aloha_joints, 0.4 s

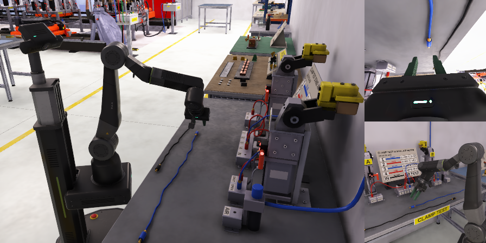R joints 10 19 84 41 72 90, 520 11 926, 23 59 -77, -93 36 0, 40. Torso joints 271. Base. Camera 249 -1301 1548, 13 90 -42, 99 -14 -1
[0.172, 0.336, 1.471, 0.711, 1.263, 1.565, 0.36, 0.271, 0.000, 0.000, 0.000]

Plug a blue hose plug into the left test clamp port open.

[0.193, 0.313, 1.556, 0.828, 1.196, 1.516, 0.36, 0.271, 0.000, 0.000, 0.000]
